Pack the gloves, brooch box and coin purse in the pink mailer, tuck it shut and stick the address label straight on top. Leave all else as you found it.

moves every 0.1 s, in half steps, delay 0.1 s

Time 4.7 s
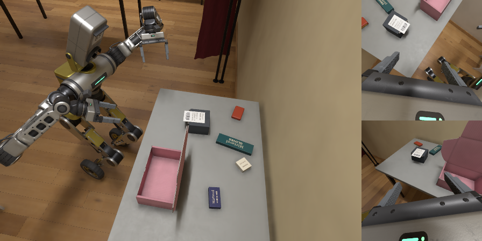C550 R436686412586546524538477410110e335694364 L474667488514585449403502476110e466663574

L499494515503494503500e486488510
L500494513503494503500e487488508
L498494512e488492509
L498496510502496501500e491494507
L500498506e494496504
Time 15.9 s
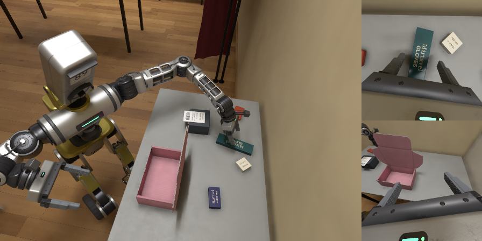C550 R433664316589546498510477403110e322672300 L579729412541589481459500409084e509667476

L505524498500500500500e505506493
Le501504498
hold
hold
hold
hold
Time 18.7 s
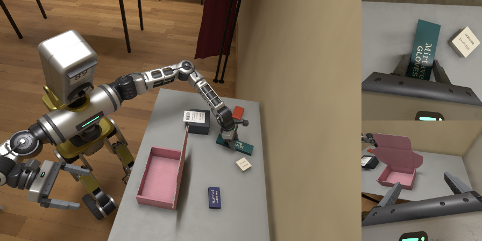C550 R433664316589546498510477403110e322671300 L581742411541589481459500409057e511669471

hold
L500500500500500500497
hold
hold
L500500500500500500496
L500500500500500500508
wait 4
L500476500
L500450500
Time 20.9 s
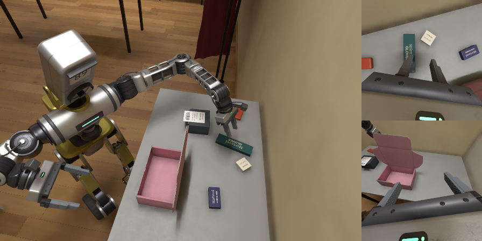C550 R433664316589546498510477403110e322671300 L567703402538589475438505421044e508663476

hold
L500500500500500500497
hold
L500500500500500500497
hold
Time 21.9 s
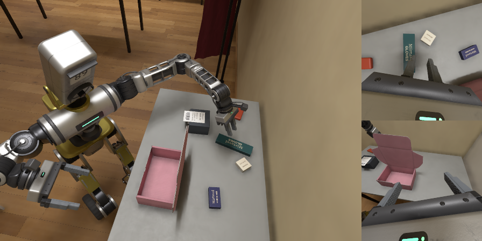C550 R433664316589546498510477403110e322671300 L567703402537589475438504421029e508663476

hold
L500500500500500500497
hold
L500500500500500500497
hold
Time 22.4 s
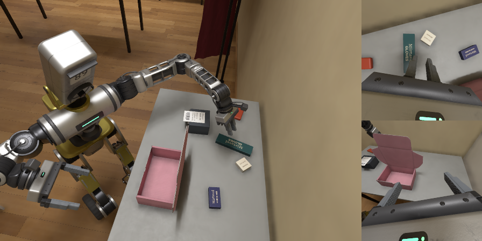C550 R433664316589546498510477403110e322671300 L567703402537589475438504421020e508663476

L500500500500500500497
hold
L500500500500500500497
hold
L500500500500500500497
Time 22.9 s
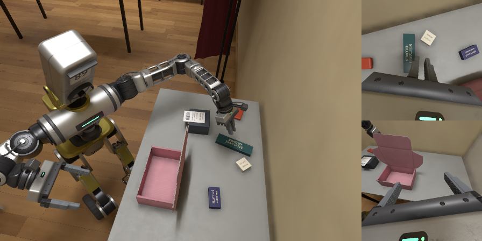C550 R433664316589546498510477403110e322671300 L567703402537589475438504421014e508663476

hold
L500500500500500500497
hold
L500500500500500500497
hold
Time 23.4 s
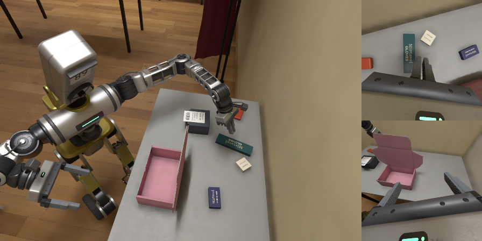C550 R433664316589546498510477403110e322671300 L567703402537589475438504421000e508663476

L502502501500500500540
L507514509500496500540
L516528521497490501540
L525544532497484501540
L531556539497482501540
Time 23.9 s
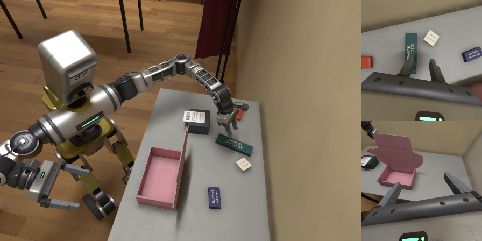C550 R433664316589546498510477403110e322671300 L570707405538589476442503418055e508664477

L532566535497480503514
L528572527497480503500
L521568514497486501500
L513560500
L508548496
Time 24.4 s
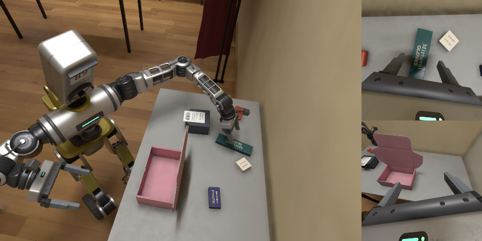C550 R433664316589546498510477403110e322671300 L577725412540589480455500410084e508668478

L505536498
L503520497
hold
hold
hold
L503514499
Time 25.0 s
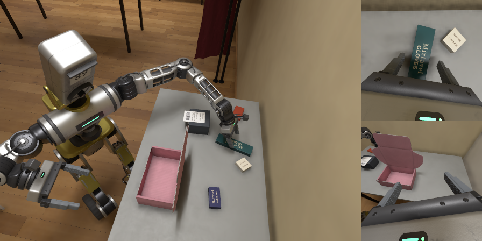C550 R433664316589546498510477403110e322671300 L578732411540589480455500411084e509669476

L505530498500502500500
L508536496
L505534498500502500500
L505530498
L505524498
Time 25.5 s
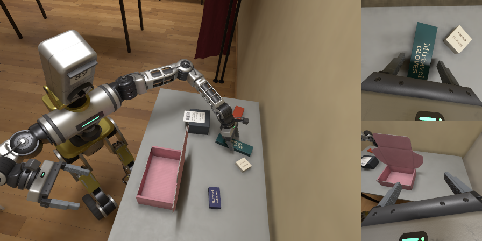C550 R433664316589546498510477403110e322671300 L579738411540589479454500411084e510670474

L503514499e501498492
Le499496497
hold
L498500499500500500497
L500500500
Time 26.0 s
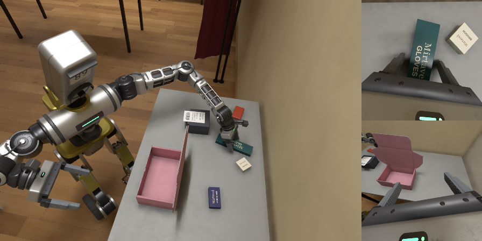C550 R433664316589546498510477403110e322671300 L580742410540589479454500411084e511671472

L500500500500500500497
hold
L500500500500500500497
hold
L500500500500500500497
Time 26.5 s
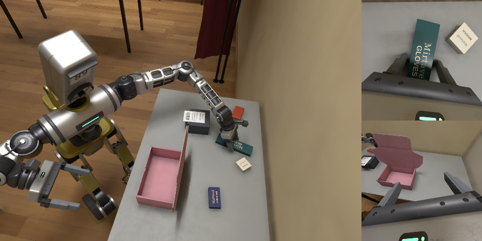C550 R433664316589546498510477403110e322671300 L580742410540589479454500411075e511671472

hold
L500500500500500500497
hold
L500500500500500500497
hold
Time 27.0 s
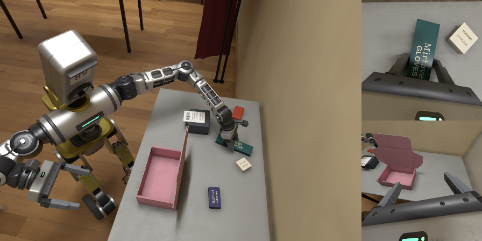C550 R433664316589546498510477403110e322671300 L580742410540589479454500411069e511671472

L500500500500500500497
hold
L500500500500500500497
hold
L500500500500500500497
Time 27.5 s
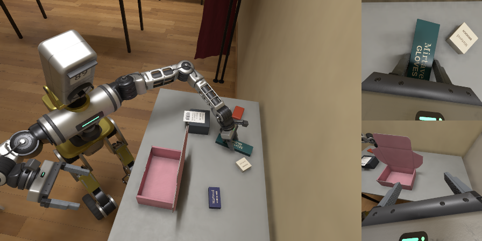C550 R433664316589546498510477403110e322671300 L580742410540589479454500411060e511671472

hold
L500500500500500500497
hold
L500500500500500500497
hold
hold
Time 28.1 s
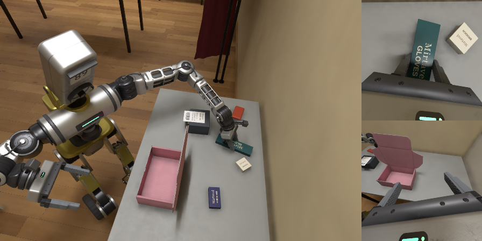C550 R433664316589546498510477403110e322671300 L580742410540589479454500411054e511671472

L500476500
L500450500500502500500
L496426499499508502500
L489416500501514504500
L477406500499520508500
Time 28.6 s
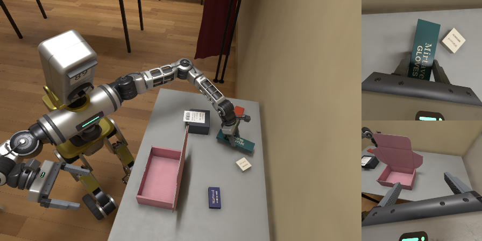C550 R433664316589546498510477403110e322671300 L579730410538590478451499413054e510669474

L463400502497526509500
L455400501497530509500
L449402499497530509500
L444404497497528509500
L439406497497528509500
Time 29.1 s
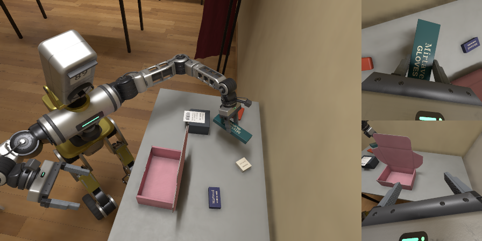C550 R433664316589546498510477403110e322671300 L568704410524592468431492428054e507666480

L436408496495528507500e490482509
L432412493495526507500
L429414491495526507500
L426418488496526505500
L420422486496524505500
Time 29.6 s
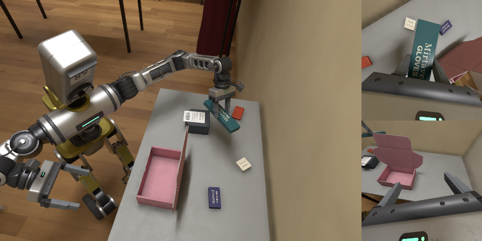C550 R433664316589546498510477403110e322671300 L550679409509591460416485448054e505662482

L416426485496522505500
L413432481495522502500
L409438476495522502500
L406446472495520502500
L405454470497520501500
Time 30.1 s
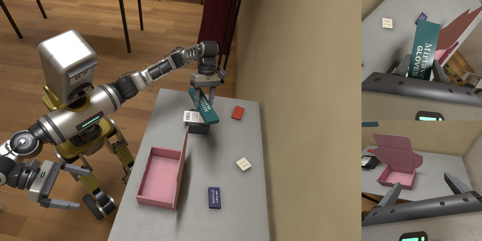C550 R433664316589546498510477403110e322671300 L524660403497589455407481469054e505657480

L402464465496520501500
L400474458496520501500e501472485
L402492452496518499500
L406508447496518499500
L415530442496516499500
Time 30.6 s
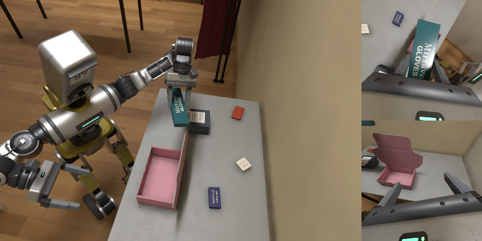C550 R433664316589546498510477403110e322672300 L498655392490588453402482487054e506651475

L424548439497516497500
L440564438497516497500
L454576439497516497500e512494466
L470586440498514495500e513498469
L484592445498512493500
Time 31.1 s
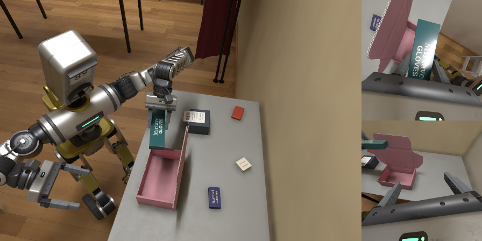C550 R433664316589546498510477403110e322671300 L482673376487588454401486501054e510649466

L495598449498512493500
L504600453498512493500
L512602455499512491500
L519602460500510489500e515520463
L521596465500510489500
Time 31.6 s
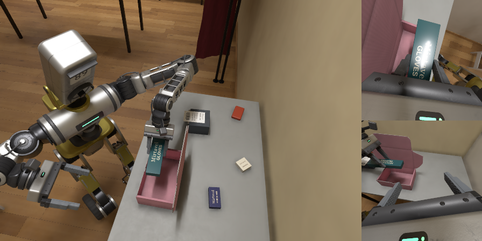C550 R433664316589546498510477403110e322671300 L483697365489588455401493511054e514653458

L522588474501508492500
L519570483500506494500
L512550491500504494500
L505526498
hold
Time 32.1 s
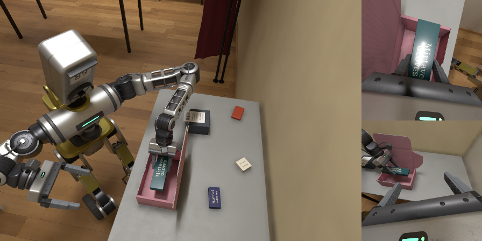C550 R433664316589546498510477403110e322671300 L487715360492589456402500517054e517658451

hold
L500498500
L500502500
L500518500
L500540500
L500556500
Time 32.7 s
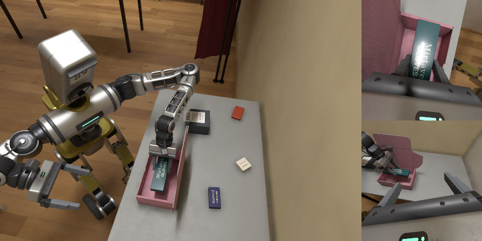C550 R433664316589546498510477403110e322671300 L487718360492589456401500517054e517659451

L500564500e503520491
L500564500e503520486
L500560500e505524493
L500548500e503524492
L500538500e503516497
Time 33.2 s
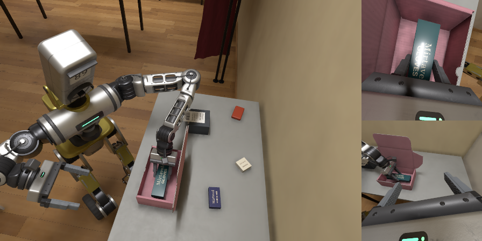C550 R433664316589546498510477403110e322671300 L487735360492589456401500517054e518666448

L500526500e501512496
L499520502500500500521e500508494
L500512500
hold
hold
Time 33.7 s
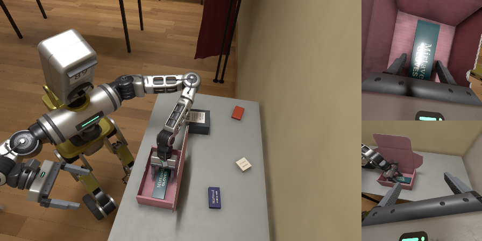C550 R433664316589546498510477403110e322671300 L487741359492589456401500517075e518669447

hold
hold
L500476500
L500448500
L500422500
L499406502500498500500
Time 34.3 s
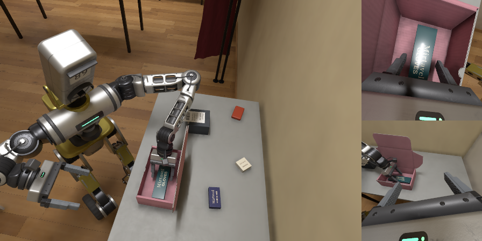C550 R433664316589546498510477403110e322671300 L487733360492589456401500517075e518667448

L499404508500488500500e490456516
L496414516501478503500e490456522
L498426525501468503500
L498436535503464503500
L500442542503462503500
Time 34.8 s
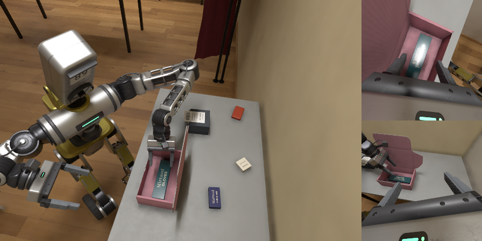C550 R433664316589546498510477403110e322672300 L487710364499589455400499498075e516656454

L503444546503462503500
L510444550504462501500
L515446552504462501500
L520448552504462501500
L525448554504462501500
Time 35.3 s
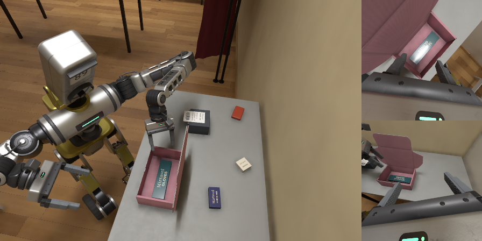C550 R433664316589546498510477403110e322671300 L489695377513591460407497463075e512652464

L532450554504462501500
L537454556504462501500
L544458554504462501500
L549462554504462499500e485502529
L553466553504462499500e486502522
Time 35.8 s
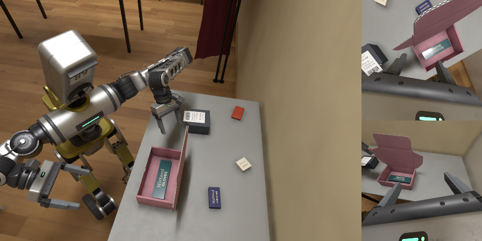C550 R433664316589546498510477403110e322671300 L500681394526592471429498430075e507653475

L557468555504462499500e488508521
L564474553504462499500
L566478552505462498507
L569484550505462498500
L572486547505462498500
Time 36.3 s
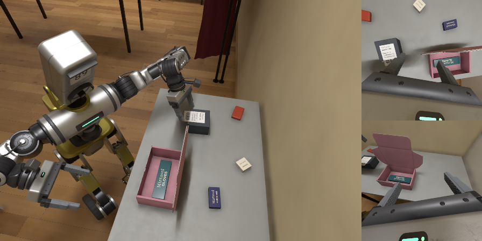C550 R433664316589546498510477403110e322672300 L517674408534593485458501409082e504656480

L577492547504462499500
L577496547505462498500
L577500547505462498500
L579504546503460497500
L580510544504462495500
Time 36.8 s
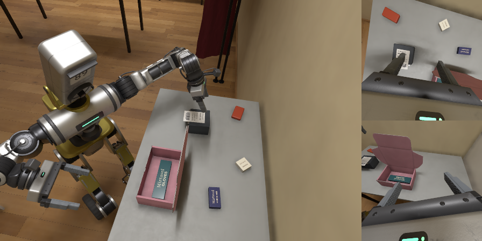C550 R433664316589546498510477403110e322672300 L536673419537593500489505401082e504658481

L580512544504462495500e501498498
L580518544504462495500e501496496
L582522543502462494500
L581528542502462494500
L580532544502462494500
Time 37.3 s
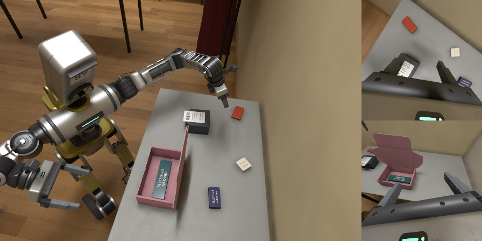C550 R433664316589546498510477403110e322672300 L558678432537591517526507404082e505658480

L577538545504464495500
L575542544502464494500
L571550545500462494500
L568556546500462494500
L563562548500462494500
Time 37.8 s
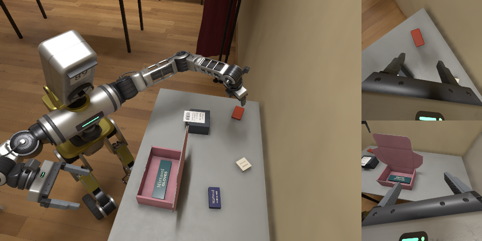C550 R433664316589546498510477403110e322672300 L579691446531589532561507421082e509659474

L557568548500464494500e514502473
L550576550501464492500
L541580551499464491500
L528588551498464493500
L517592547498466493500
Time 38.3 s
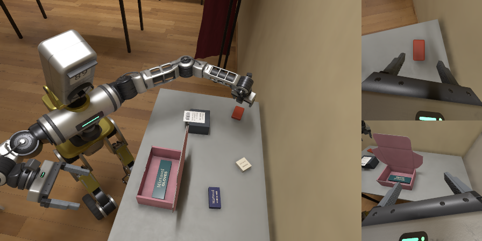C550 R433664316589546498510477403110e322671300 L591709459524588541583503444082e512661468

L511586536498474493500
L506574524499486496500
L504558512499494497500
L504544506
L503524503
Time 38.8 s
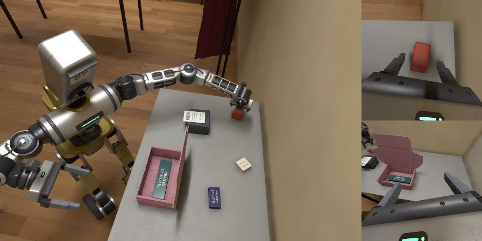C550 R433664316589546498510477403110e322671300 L593729466520588544591500459082e514668464

hold
hold
hold
L501514504
L502530507
L504538508
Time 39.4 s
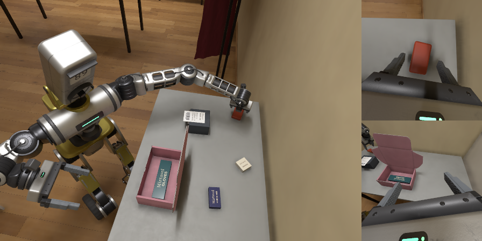C550 R433664316589546498510477403110e322671300 L593732467520588544591499459082e515670464

L504534508
L502528507
L502524505
L502514501500502500500
hold
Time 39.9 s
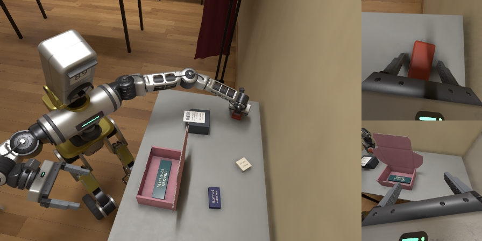C550 R433664316589546498510477403110e322671300 L594741469520588544591500459082e515674461

hold
L499500502500500500497
hold
L500500500500500500497
hold
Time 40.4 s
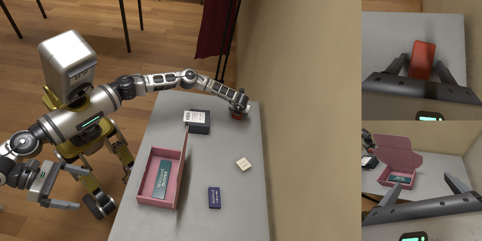C550 R433664316589546498510477403110e322671300 L594742469521588544591500458079e515674461

L500500500500500500497
L500500500
L500500500500500500497
hold
L500500500500500500497
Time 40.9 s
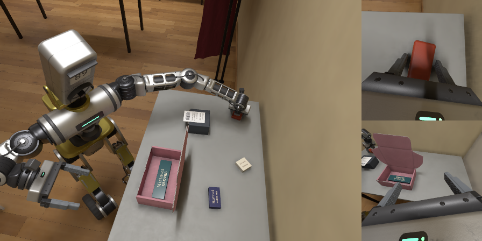C550 R433664316589546498510477403110e322671300 L594742469521588544591500458070e515674461

hold
L500500500500500500497
hold
L500500500500500500497
hold
